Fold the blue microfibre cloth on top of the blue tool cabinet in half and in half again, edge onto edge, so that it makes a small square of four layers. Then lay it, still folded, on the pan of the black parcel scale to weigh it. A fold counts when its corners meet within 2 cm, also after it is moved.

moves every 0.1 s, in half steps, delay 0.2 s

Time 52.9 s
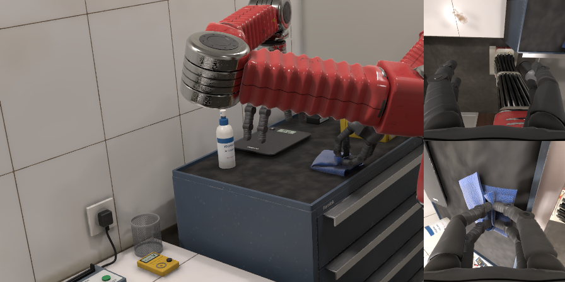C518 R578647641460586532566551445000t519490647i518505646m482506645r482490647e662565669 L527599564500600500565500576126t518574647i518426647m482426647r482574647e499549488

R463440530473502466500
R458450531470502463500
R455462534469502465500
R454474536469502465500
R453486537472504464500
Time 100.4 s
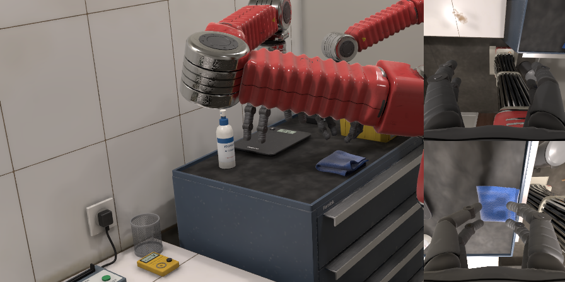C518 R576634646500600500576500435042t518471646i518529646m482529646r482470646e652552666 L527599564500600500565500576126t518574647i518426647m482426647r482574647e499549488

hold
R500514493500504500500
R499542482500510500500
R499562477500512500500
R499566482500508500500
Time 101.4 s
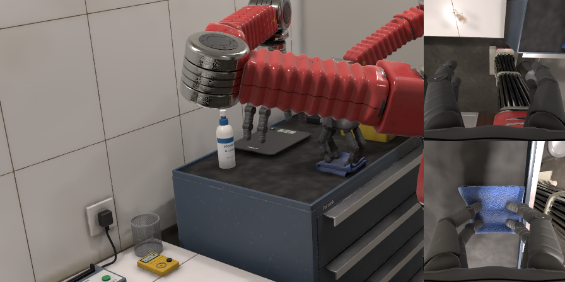C518 R576651643500600500571500429042t518471646i518529646m482529646r482471646e647559667 L527599564500600500565500576126t518574647i518426647m482426647r482574647e499549488

R501502498r500500501
Rm500500501
R503502500
hold
hold
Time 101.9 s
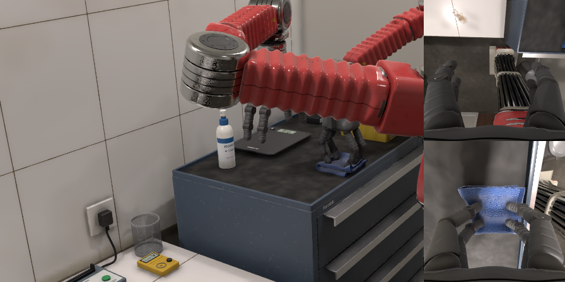C518 R576651642500600500571500429041t518471646i518529646m482529647r482471647e647559667 L527599564500600500565500576126t518574647i518426647m482426647r482574647e499549488

Ri500501501
hold
Rt500499501
Rt500503500i500497500m500496500r500504500
Rt500505500i500495500m500495500r500505500
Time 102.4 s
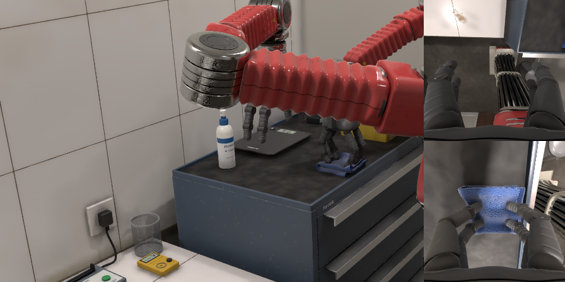C518 R576651642500600500571500429041t518471646i518529647m482529647r482471647e647559667 L527599564500600500565500576126t518574647i518426647m482426647r482574647e499549488

Rt500505500m500495500r500505500
Rt500505500i500495500m500495500r500505500
R503502500t500505500i500495500m500495500r500505500
Rt500505500i500495500m500495500r500505500
Rt500505500i500495500m500495500r500505500
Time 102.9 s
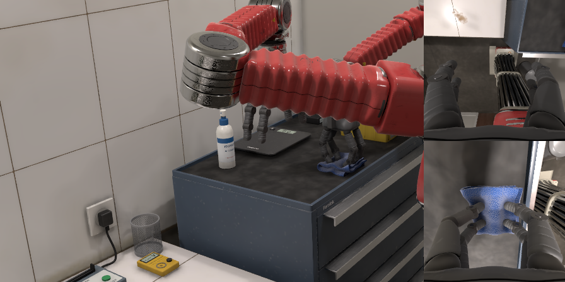C518 R576651642500600500571500429030t518477647i518524647m482523647r482476647e647559667 L527599564500600500565500576126t518574647i518426647m482426647r482574647e499549488

Rt500505500i500495500m500495500r500505500
Rt500505500i500495500m500495500r500505500
Rt500506500i500495500m500494500r500506500
Rt500506500i500494500m500494500r500506500
Rt500507499m500494499r500506499
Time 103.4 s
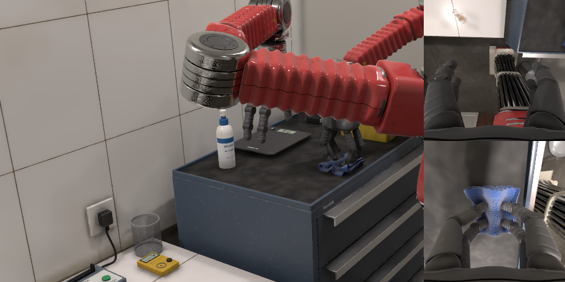C518 R576651642500600500571500429020t518483647i518519647m482519647r482481647e647559667 L527599564500600500565500576126t518574647i518426647m482426647r482574647e499549488

Rt500507499i500493499m500493499r500507499
Rt500502499i500497499m500493499r500508499
Rm500498499
Rt500512495i500484494m500485494r500515494
Rt500521490i500471486m500472486r500528485
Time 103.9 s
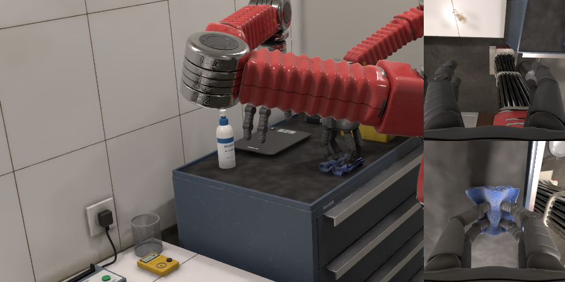C518 R576650642500600500571500429017t518485647i518518648m482516648r482484648e647559667 L527599564500600500565500576126t518574647i518426647m482426647r482574647e499549488

R503502500t500528486i500462479m500463479r500536478
Ri500465480
Rm500469482
hold
hold
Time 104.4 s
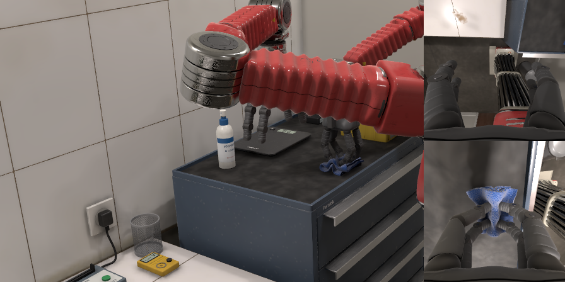C518 R576650642500600500571500429009t518489646i518514646m482511645r482486647e647559667 L527599564500600500565500576126t518574647i518426647m482426647r482574647e499549488

R499480502
R495460506
R482440524
R468428541502498501500
R454430556503498502500
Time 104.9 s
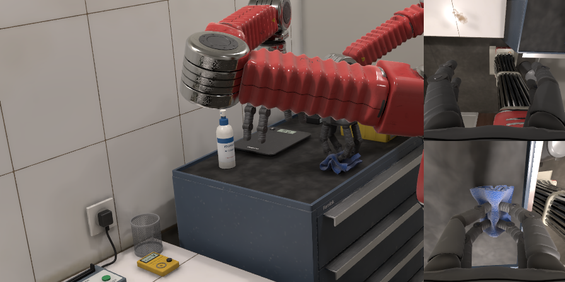C518 R574644645500600500571500429009t518489646i518514646m482510645r482486647e648557667 L527599564500600500565500576126t518574647i518426647m482426647r482574647e499549488

R447444563505498506500
R444458570507498508500
R443468572507498508500e467492491
R440476575507498508500e461494489
R437484576509498509500
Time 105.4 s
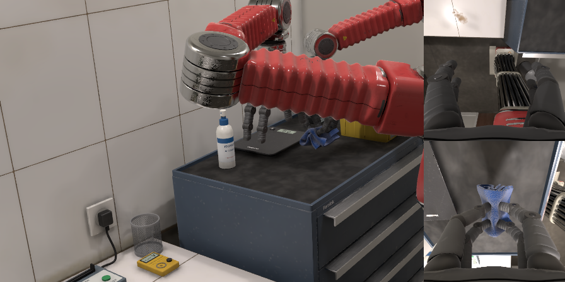C518 R561631661496600504572506431009t518489647i518514646m482510644r482486647e643553665 L527599564500600500565500576126t518574647i518426647m482426647r482574647e499549488

R438492578509498509500
R439500577509498509500
R439506577509498509500
R439514574509498509500
R441526571
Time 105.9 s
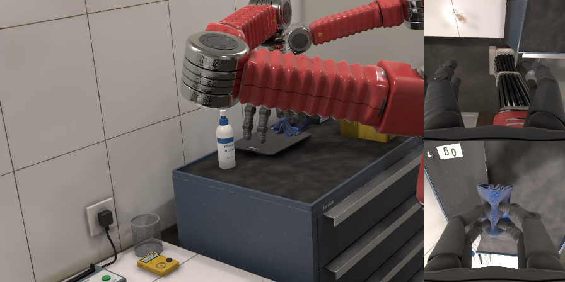C518 R544630681489599510572514432009t518489647i518513645m482510644r482486647e630557662 L527599564500600500565500576126t518574647i518426647m482426647r482574647e499549488

R447536566505500506500
R459542549
R472546534503500502500
R485538517
R494528508
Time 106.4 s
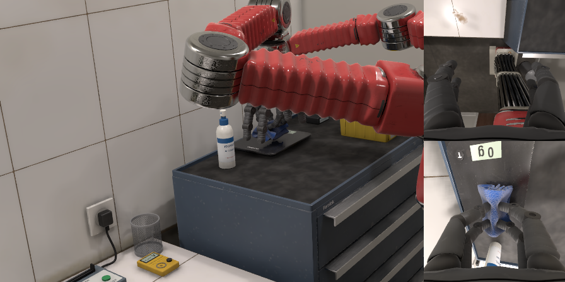C518 R532640696486598512572519433009t518489647i518513645m482510644r482486647e614569654 L527599564500600500565500576126t518574647i518426647m482426647r482574647e499549488

R499514502
hold
hold
hold
Rt500522487i500471484m500474486r500531482
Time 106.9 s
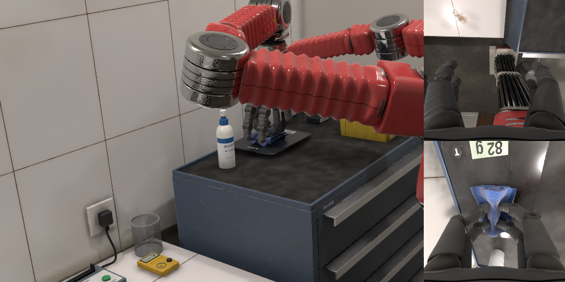C518 R531644697486598513572519433008t518489647i518513645m482510644r482486647e611572652 L527599564500600500565500576126t518574647i518426647m482426647r482574647e499549488

Rt500505495i500489495m500493496r500512493
R501494498t500482499i500515501m500518502r500486499
Rt500475500i500526502m500529503r500476500
Rt500474500i500529501m500530502r500473500
R503498500t500485500m500519500r500482500
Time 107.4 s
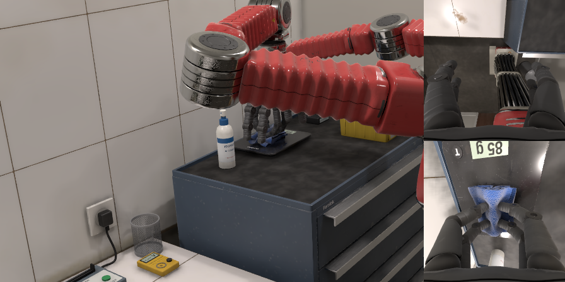C518 R531644697486598513572519433033t518473646i518523646m482523646r482476646e611572652 L527599564500600500565500576126t518574647i518426647m482426647r482574647e499549488

Rt500496500i500513499m500511499r500494500
hold
Ri500505500m500504500
R501498498r500501500
Ri500501501m500501501
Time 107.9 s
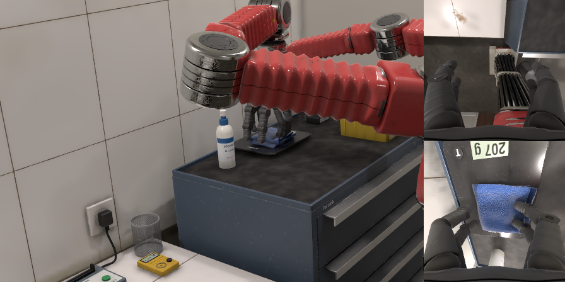C518 R531644697486598513572519433067t518460647i518543646m482542646r482460647e612572652 L527599564500600500565500576126t518574647i518426647m482426647r482574647e499549488

R501496498i500500501m500500501
Ri500499501m500499501
R501496498i500499501m500498500
R500496500i500498501m500498500
Ri500498500m500498500
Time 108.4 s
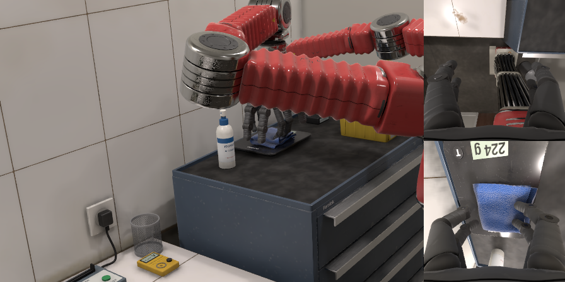C518 R531644697486598513572519433066t518461647i518543647m482542647r482461646e612572652 L527599564500600500565500576126t518574647i518426647m482426647r482574647e499549488

R500496500i500497500m500498500
R501496498i500497500m500498500
R501494498m500498500
Ri500498500m500498500
Ri500498500
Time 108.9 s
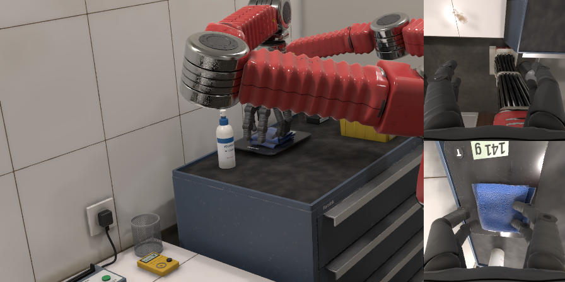C518 R531643697486598513572519433063t518461647i518540647m482540647r482461646e612571652 L527599564500600500565500576126t518574647i518426647m482426647r482574647e499549488

hold
hold
R503484500t500497500i500503499m500504500r500497500
R504468498t500494500i500507499m500506500r500494500
R506444495t500495500i500507500
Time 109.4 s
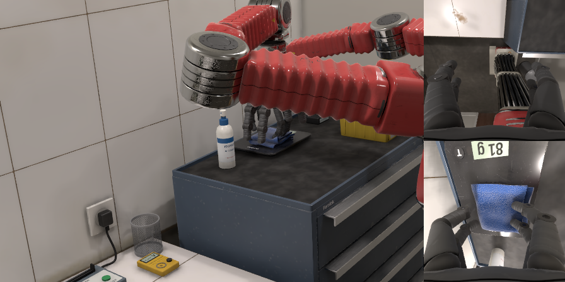C518 R531642697486598513572519433063t518460647i518539647m482539647r482460646e612571652 L527599564500600500565500576126t518574647i518426647m482426647r482574647e499549488

R511422491i500504500
R517404487
R520400483
R520414483
R519434484500500500500
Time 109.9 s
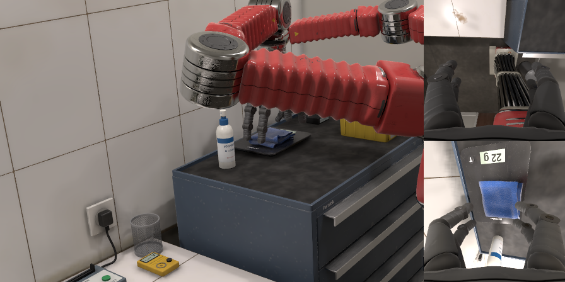C518 R534623695485598513572520433074t518455647i518545646m482544647r482455646e618559656 L527599564500600500565500576126t518574647i518426647m482426647r482574647e499549488

R514458488
R509474491
R505486494
hold
hold
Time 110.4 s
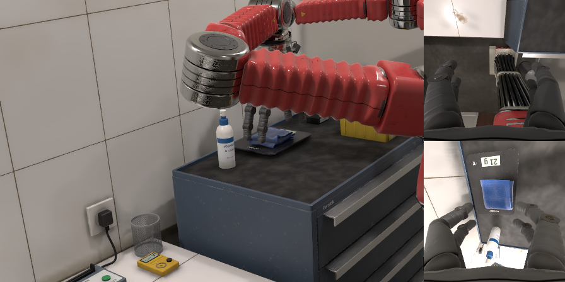C518 R537613692485598513572520433074t518455647i518545646m482544647r482455646e623553657 L527599564500600500565500576126t518574647i518426647m482426647r482574647e499549488

hold
hold
hold
hold
hold
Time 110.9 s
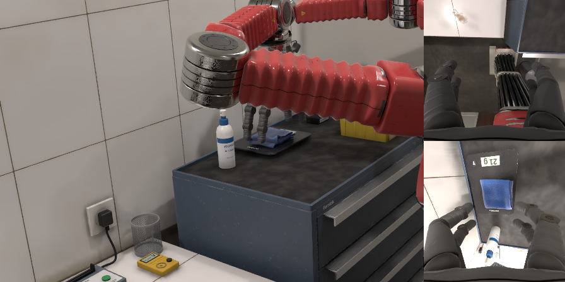C518 R537613692485598513572520433074t518455647i518545646m482544647r482455646e623553657 L527599564500600500565500576126t518574647i518426647m482426647r482574647e499549488

hold
hold
hold
hold
hold
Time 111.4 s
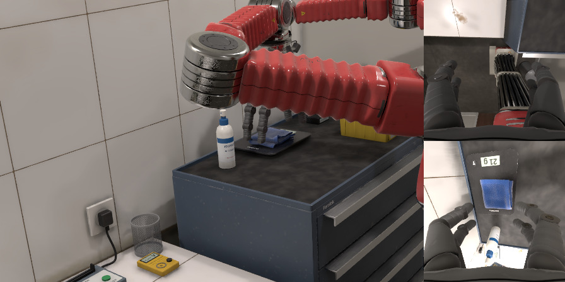C518 R537613692485598513572520433074t518455647i518545646m482544647r482455646e623553657 L527599564500600500565500576126t518574647i518426647m482426647r482574647e499549488

hold
hold
hold
hold
hold
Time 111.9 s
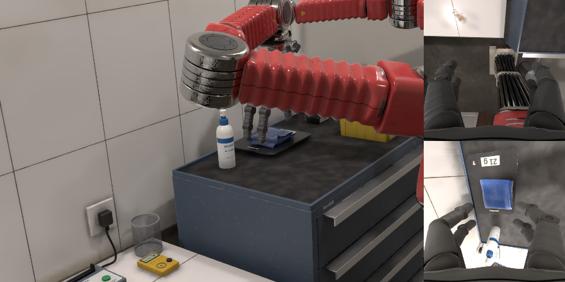C518 R537613692485598513572520433074t518455647i518545646m482544647r482455646e623553657 L527599564500600500565500576126t518574647i518426647m482426647r482574647e499549488

done
